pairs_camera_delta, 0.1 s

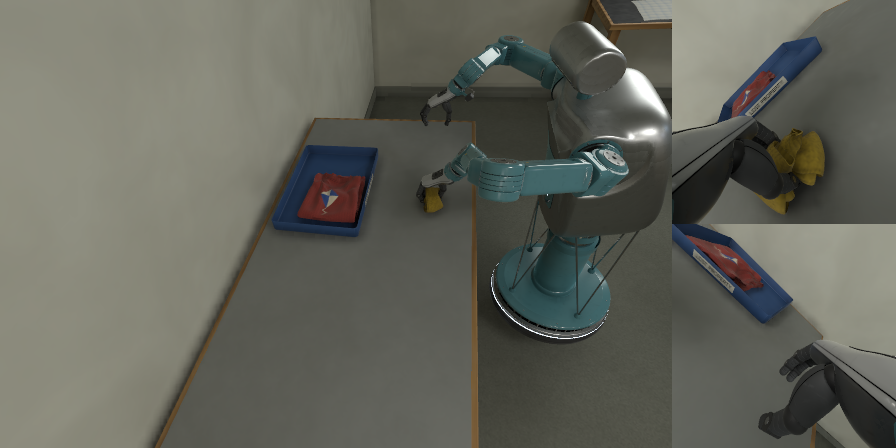R 391 -396 1519, 12 69 71, -97 -9 24, 61, tips 15 9 124, 21 85 125, 4 84 125. L 330 -86 1346, 12 69 72, 97 8 -24, 16, tips 15 -31 124, 21 -62 125, 4 -63 125. Base. Camera 962, -12 -69 -72

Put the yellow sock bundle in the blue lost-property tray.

R: grip=+1 thumb thumb_x=+0 thumb_y=+0 thumb_z=+0 index index_x=+0 index_y=+0 index_z=+0 middle middle_x=+0 middle_y=+0 middle_z=+0 | L: position x=+0 y=+0 z=+0 rotation rx=+0.0 ry=+0.0 rz=+0.0 grip=-16 thumb thumb_x=+1 thumb_y=-16 thumb_z=-5 index index_x=+0 index_y=+10 index_z=-4 middle middle_x=+0 middle_y=+5 middle_z=-2 | base forward=+0 left=+0 turn_left=+0.0
